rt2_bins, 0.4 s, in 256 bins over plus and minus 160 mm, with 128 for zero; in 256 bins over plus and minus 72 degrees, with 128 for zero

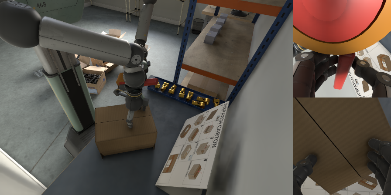R 576 5 209, -2 2 -100, -37 93 3, 90, tips 0 -54 145, 23 53 146, 0 53 147, -23 54 147. L 453 187 232, 67 -72 -18, 24 44 -87, 16, tips 0 21 144, 23 -10 146, 0 -12 146, -23 -14 146. Base. Camera 883 -298 776, -44 54 -72, 75 66 4

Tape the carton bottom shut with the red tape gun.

0 128 128 128 128 128 128 77 128 128 128 128 128 128 128 128 128 128 127 127 99 60 148 111 109 122 253 128 128 128 128 128 128 128 128 128 128 128 128 128 128 128
